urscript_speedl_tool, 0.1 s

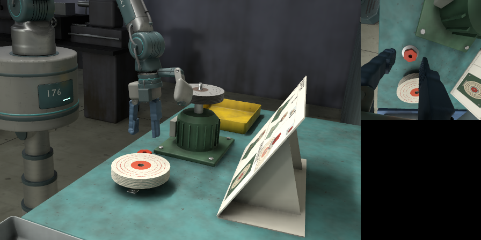R -55 399 1020, 12 99 -10, 92 -15 -36, 56. Camera 489, 2 33 94, 100 -5 0

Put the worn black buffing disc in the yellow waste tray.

speedl(in_tool([0.098, 0.012, -0.190, -1.25, -0.24, 0.15]), a=5)
rq_move(96)
